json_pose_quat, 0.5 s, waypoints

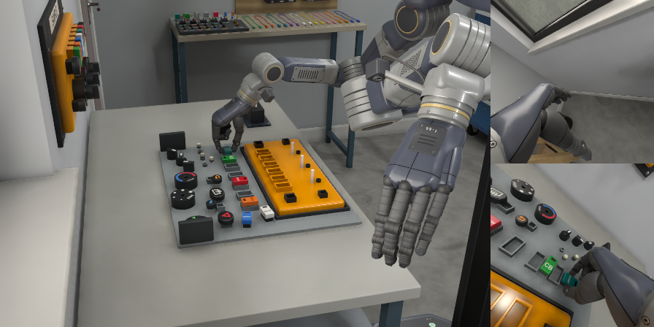R 547 -311 33, 0 0 -100, 100 2 0, 7, tips 15 33 125, 15 66 126, 6 43 74, -10 40 66, -21 39 60. L 473 505 282, 0 0 -100, -73 -68 0, 96, tips 15 12 123, 21 -106 124, 4 -106 125, -13 -107 122, -28 -104 102. Base. Camera 785 1051 673, -18 -88 -45, -98 21 -1
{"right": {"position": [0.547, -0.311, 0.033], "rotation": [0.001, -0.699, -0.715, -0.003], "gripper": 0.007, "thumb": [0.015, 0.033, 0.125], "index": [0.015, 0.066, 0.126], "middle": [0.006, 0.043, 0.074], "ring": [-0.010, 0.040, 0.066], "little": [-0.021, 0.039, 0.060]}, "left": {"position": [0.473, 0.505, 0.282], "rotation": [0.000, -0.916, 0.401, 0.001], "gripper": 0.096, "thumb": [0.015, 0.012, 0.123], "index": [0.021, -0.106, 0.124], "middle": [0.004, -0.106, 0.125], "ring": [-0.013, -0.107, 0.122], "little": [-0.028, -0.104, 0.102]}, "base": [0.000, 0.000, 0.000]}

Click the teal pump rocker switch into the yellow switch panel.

{"right": {"position": [0.545, -0.308, 0.054], "rotation": [-0.003, -0.678, -0.735, -0.002], "gripper": 0.000, "thumb": [0.016, 0.050, 0.119], "index": [0.018, 0.049, 0.120], "middle": [0.006, 0.044, 0.069], "ring": [-0.010, 0.040, 0.061], "little": [-0.020, 0.040, 0.056]}}
